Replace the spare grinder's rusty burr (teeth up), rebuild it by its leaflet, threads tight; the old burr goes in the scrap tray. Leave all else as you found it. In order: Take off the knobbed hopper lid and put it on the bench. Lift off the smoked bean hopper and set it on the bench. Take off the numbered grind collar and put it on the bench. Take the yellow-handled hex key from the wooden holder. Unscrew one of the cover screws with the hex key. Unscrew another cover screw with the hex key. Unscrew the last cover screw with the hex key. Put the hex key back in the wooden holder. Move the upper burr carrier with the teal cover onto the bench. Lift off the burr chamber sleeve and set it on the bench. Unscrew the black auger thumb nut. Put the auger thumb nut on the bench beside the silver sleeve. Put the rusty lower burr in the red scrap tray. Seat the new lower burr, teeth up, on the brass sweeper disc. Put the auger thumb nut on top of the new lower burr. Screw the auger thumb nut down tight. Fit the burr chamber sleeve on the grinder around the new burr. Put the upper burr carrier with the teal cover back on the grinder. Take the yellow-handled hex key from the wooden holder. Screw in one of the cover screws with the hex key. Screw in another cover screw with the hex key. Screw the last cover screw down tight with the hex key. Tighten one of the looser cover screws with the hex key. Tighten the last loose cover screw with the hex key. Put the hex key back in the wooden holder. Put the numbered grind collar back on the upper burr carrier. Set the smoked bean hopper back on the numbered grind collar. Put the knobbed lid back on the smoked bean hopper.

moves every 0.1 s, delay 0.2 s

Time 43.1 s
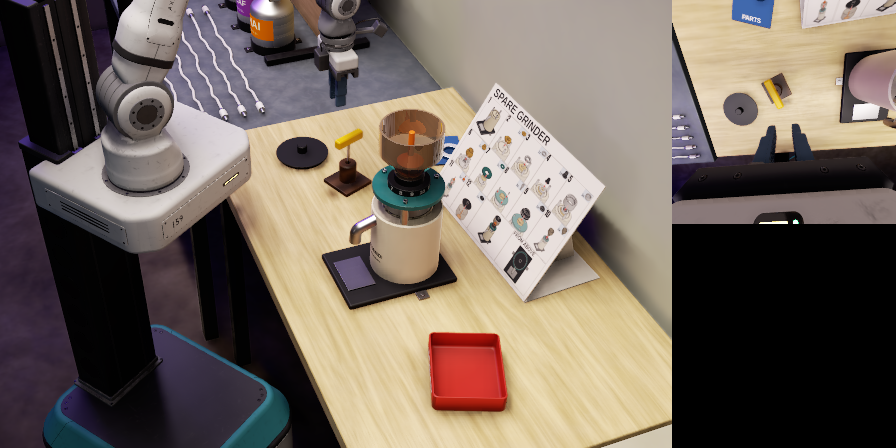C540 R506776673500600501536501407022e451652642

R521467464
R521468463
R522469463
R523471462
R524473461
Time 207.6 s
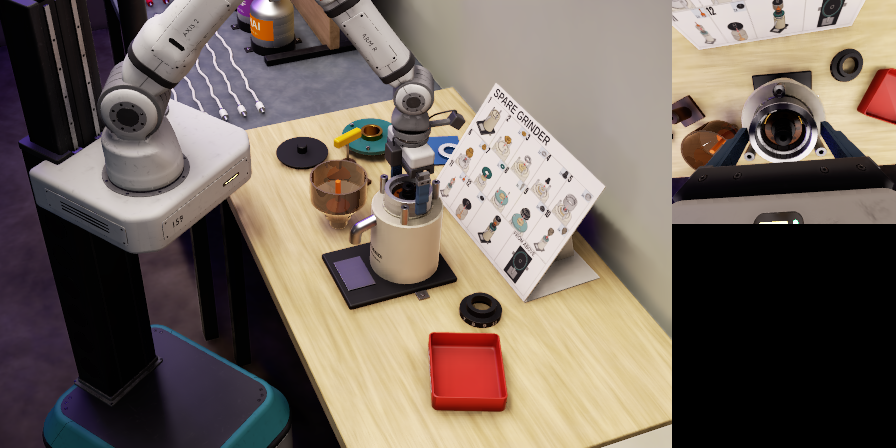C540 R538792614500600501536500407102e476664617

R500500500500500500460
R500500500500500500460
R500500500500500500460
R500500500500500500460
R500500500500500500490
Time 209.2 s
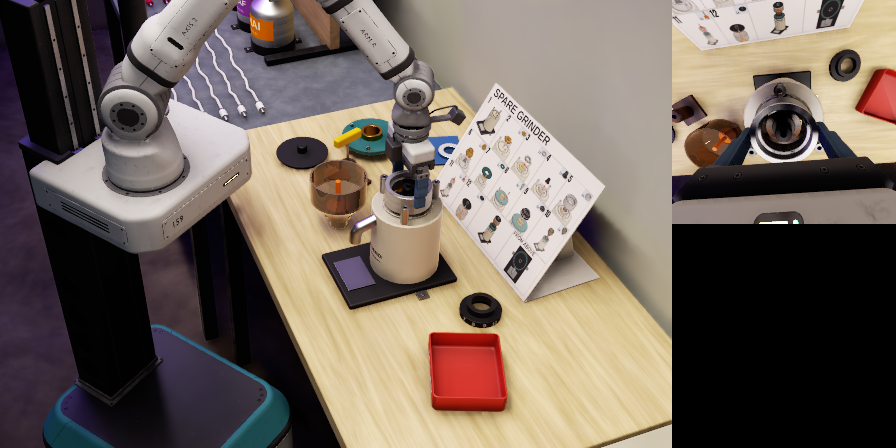C540 R538788614500600501536500407089e475663617

R488465475
R482477462
R478491454
R478502451
R478509451
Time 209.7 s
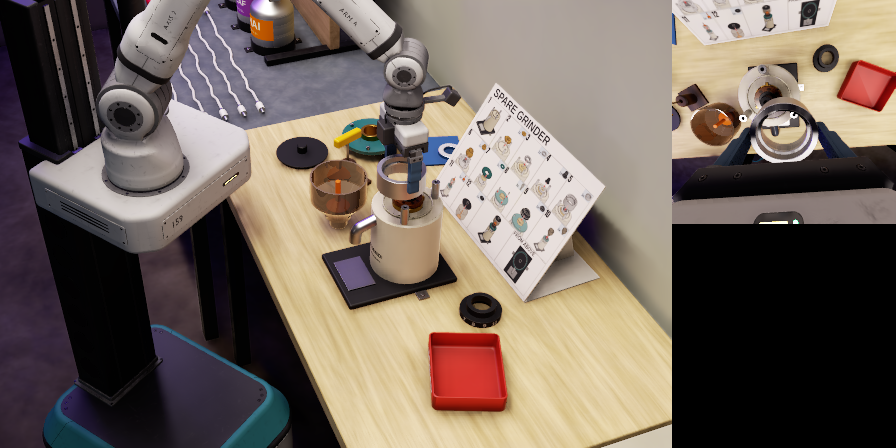C540 R532773602501600501536501407089e463655614

R478516453
R479522455499500501500
R480529459
R482534462
R484539467
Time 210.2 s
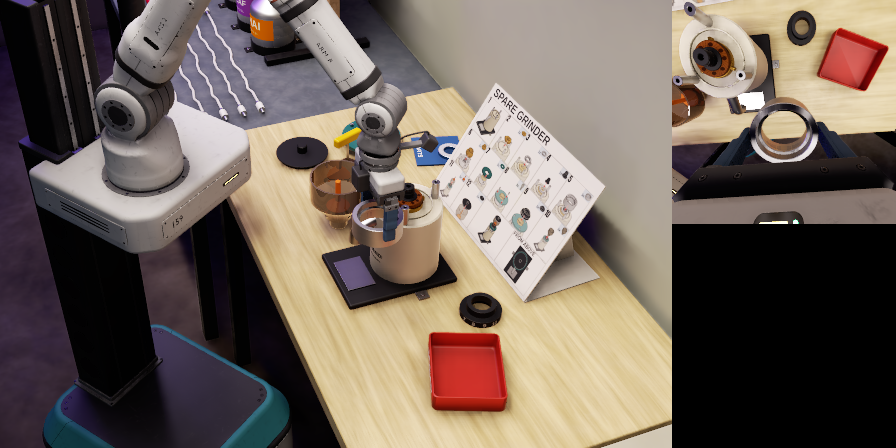C540 R521780577500600501536501407089e460655603

R486543471
R489547477
R491550481
R493551486
R495551491
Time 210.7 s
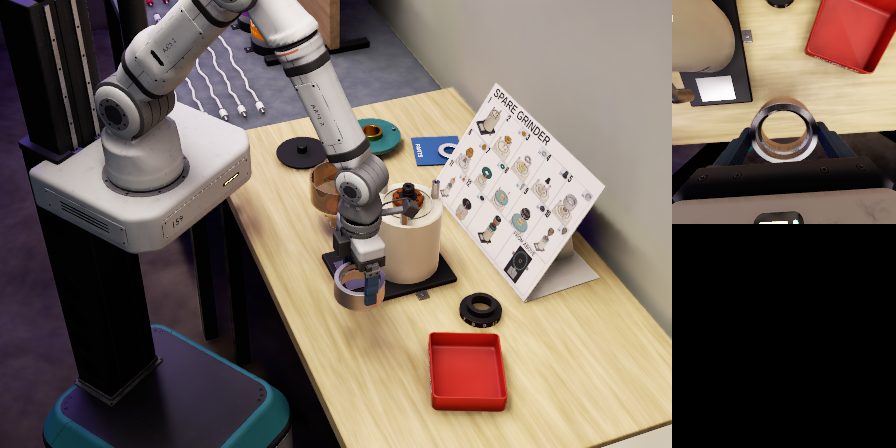C540 R513806560500600501536501407089e472669585

R497547495
R498541498
R499529500
R500518500
R500510500
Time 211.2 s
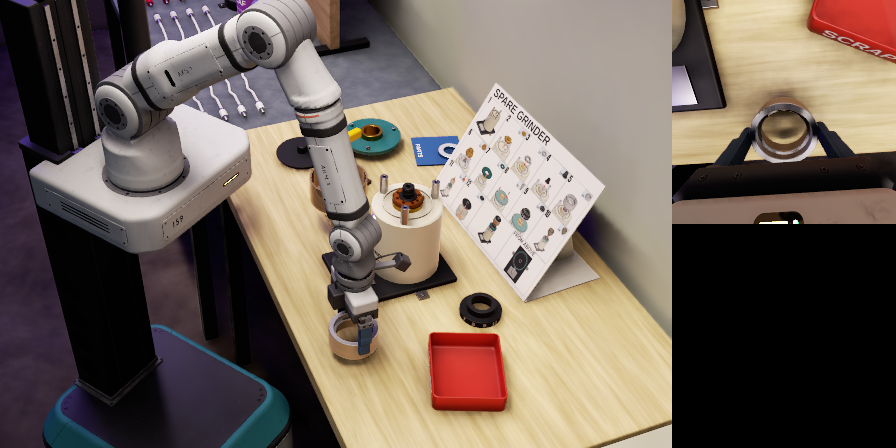C540 R512829557499600501536501407089e481683577

R500506500
hold
hold
R500499500
hold
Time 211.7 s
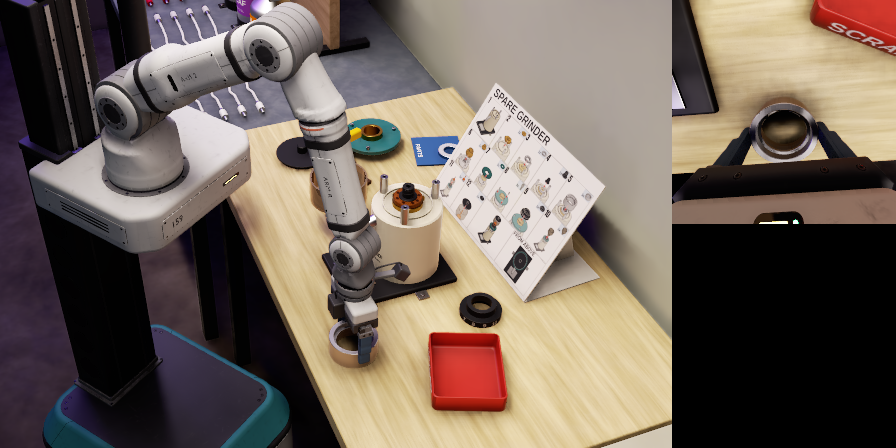C540 R512833557500600500536500407089e484687575

hold
hold
R500500500500500500513
hold
hold
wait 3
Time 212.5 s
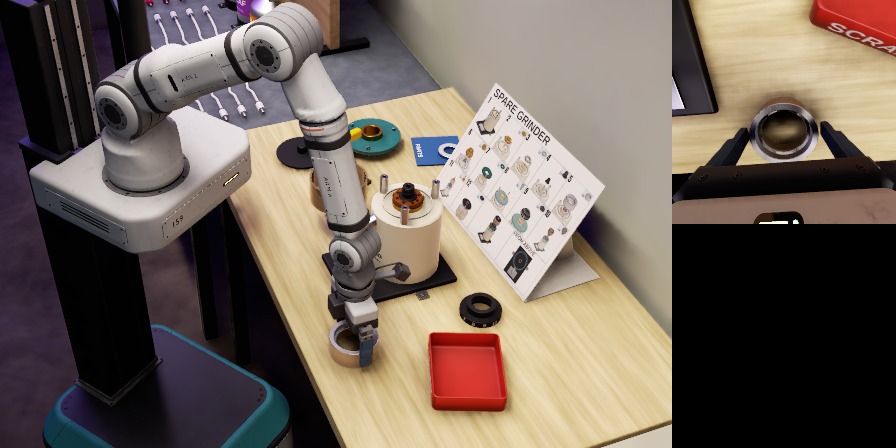C540 R512833557500600500536500407102e484687575

R500491500
R500480501500503500460
R500469503500517500460
R502462506500533500460
R505458511500544500460
R507459516500548500460
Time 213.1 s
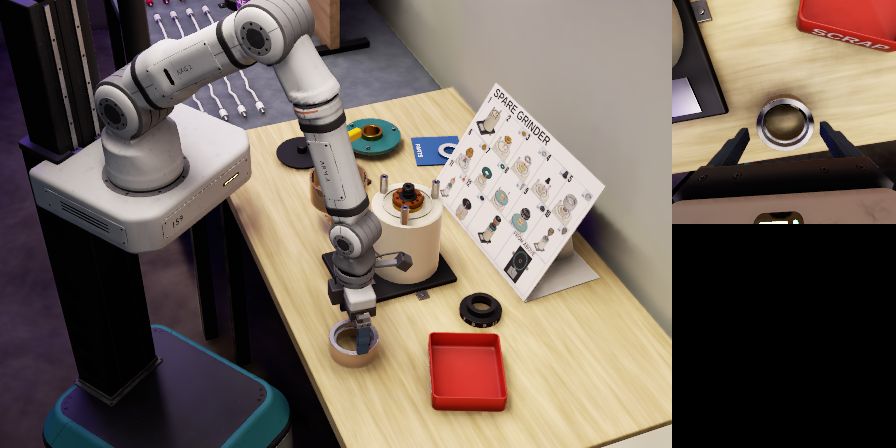C540 R512823558500600500520500402096e481682577

R510461521500549500460
R512464525500549500460
R513467528501550500466
R514469529501550500500
R515471531500550500500
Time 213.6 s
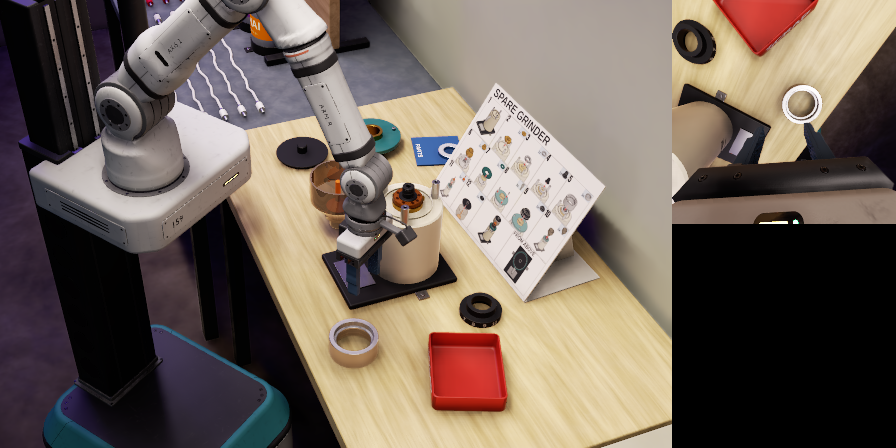C540 R518801570500600500430500429047e471665593

R515473533500550500500
R516475535501550499500
R516477535501550499500
R517480536501550500500
R518482538501550500500
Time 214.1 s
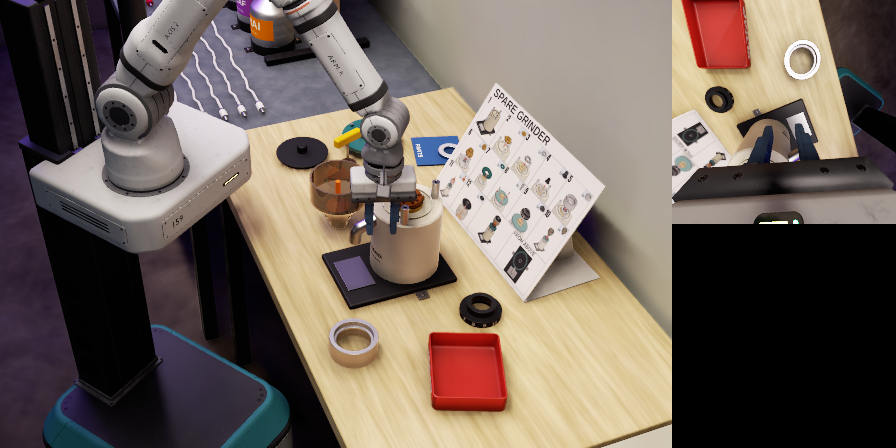C540 R526786588500600500401500513031e466658605

R518486539500550500500
R518489539500549500500
R517498537501547500500
R516506533501543499500
R510512522500533499500
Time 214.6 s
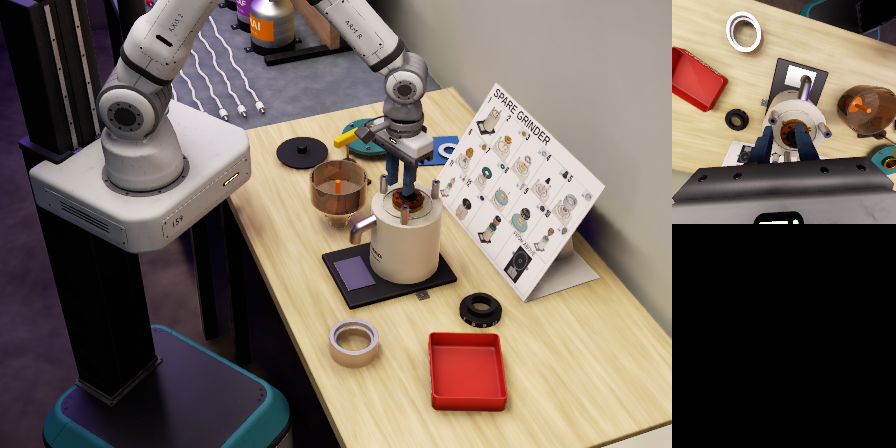C540 R534780607500600500442500581031e467658614

R505513510500522500500
R501508503501512500500
R500503500
hold
hold
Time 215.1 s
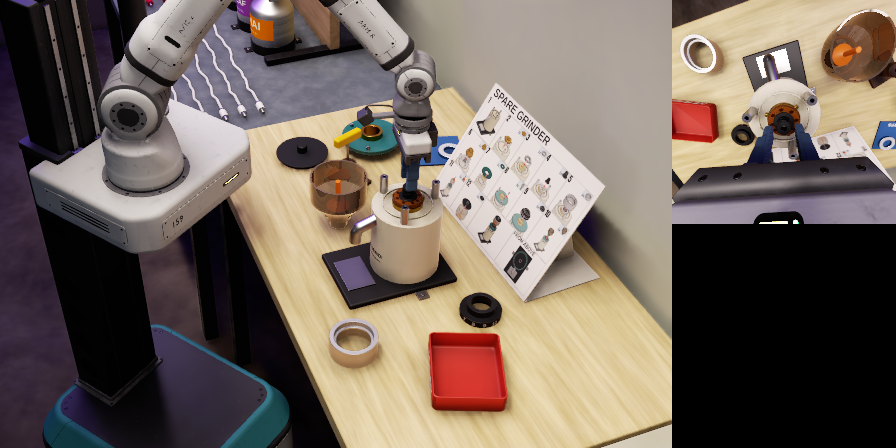C540 R538785615500600500483500599031e472661618

R500506500
R500512500
R500514500
R500512500
R499507500
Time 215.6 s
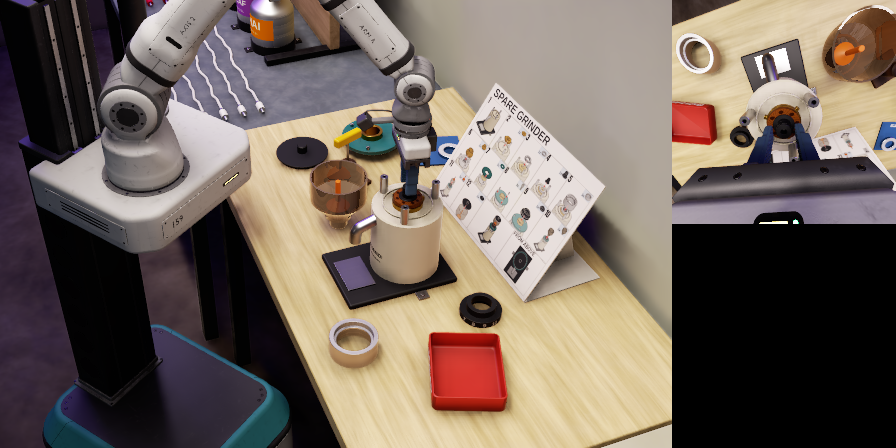C540 R538788615500600500483500598031e474662617

hold
hold
R500500500500500500469
hold
hold
hold
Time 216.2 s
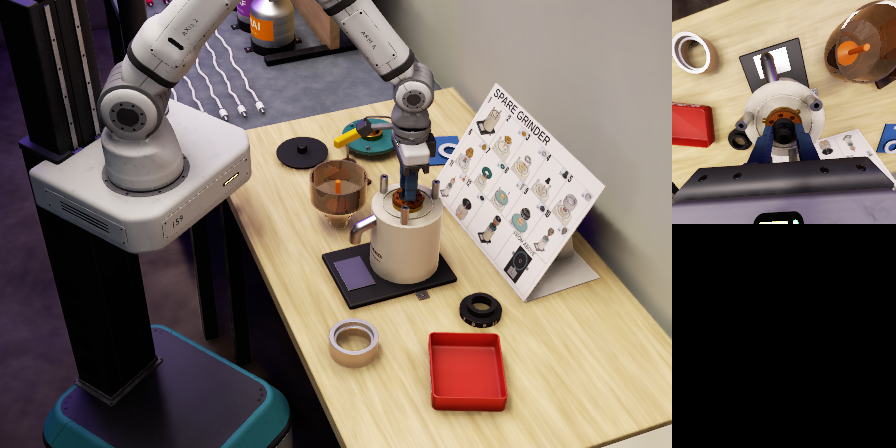C540 R538791615500600500483500598031e475663617

hold
hold
R500499500500496500500
R500499500499477500500
R500499500499455500500
R500499501500445500500
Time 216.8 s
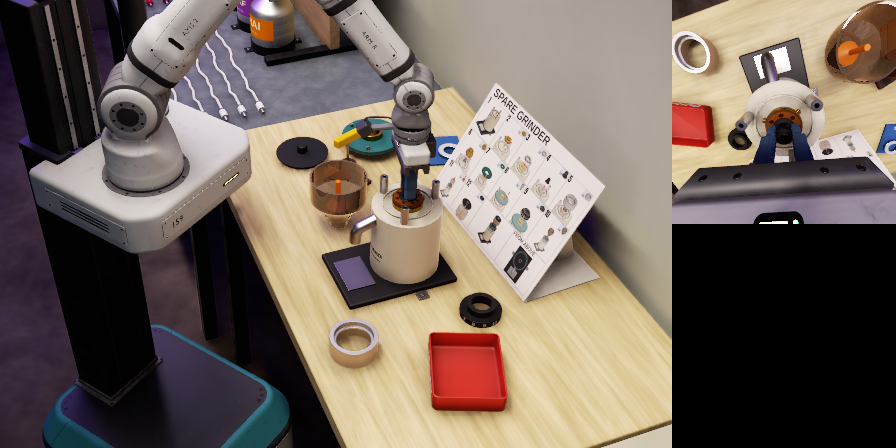C540 R538791615500600500481500598021e476663617

R500499501500443500500
R500499501500443500500
R500499501500444500500
R500499501500444500500
R499499501500443500500
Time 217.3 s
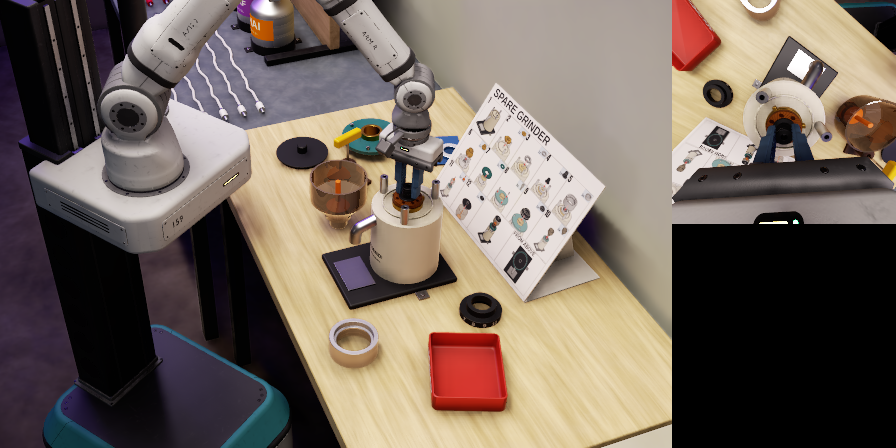C540 R538791614500600500406500533021e476663617

R499499501500443499500
R499499501500444499500
R499499501499444499500
R499499501500444499500
R499499501500443500500
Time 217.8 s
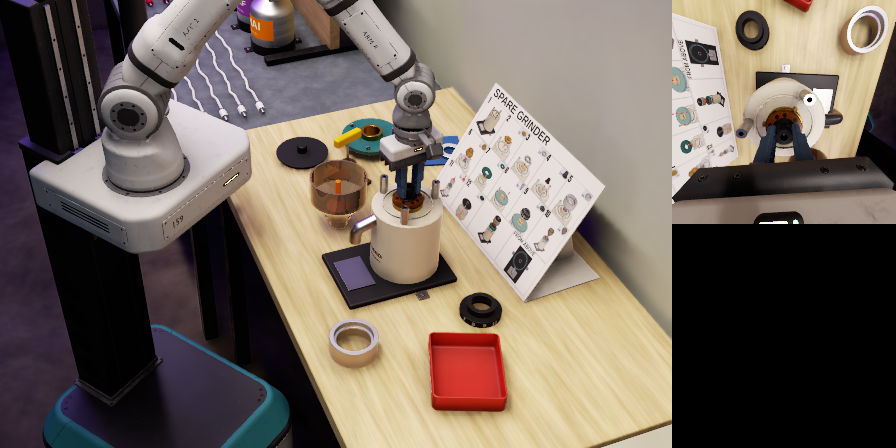C540 R538791614500600500423500436021e476663617

R499499501500443500500
R498499501500444500500
R498499500500444500500
R498499500500444500500
R498499500499444500500
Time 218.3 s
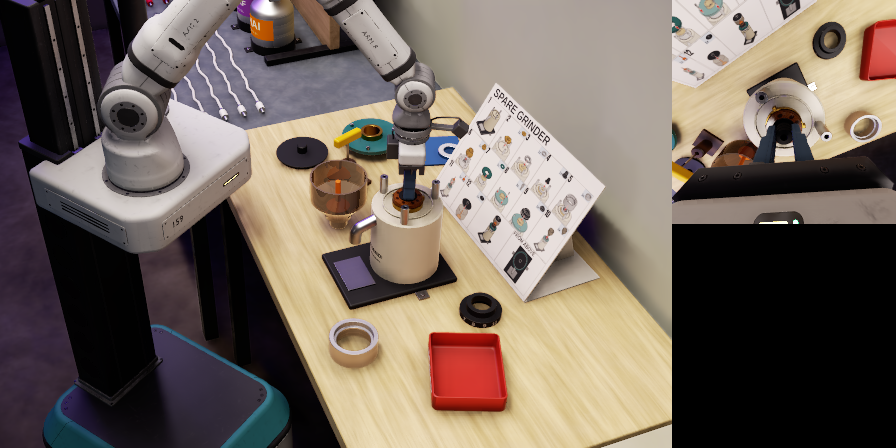C540 R538791615500600500517500401021e476663617

R499499500499443499500
R499499500500443499500
R499499500499444499500
R499499500499444499500
R499499500500444499500
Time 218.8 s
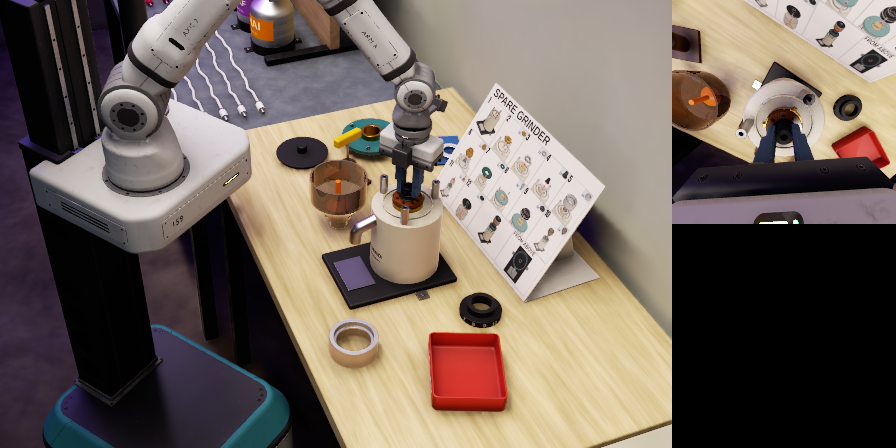C540 R538790615500600500594501465021e476663618

R499499500500443499500
R499499500500443499500
R500499500500444499500
R500499500500444499500
R500499500500447499500
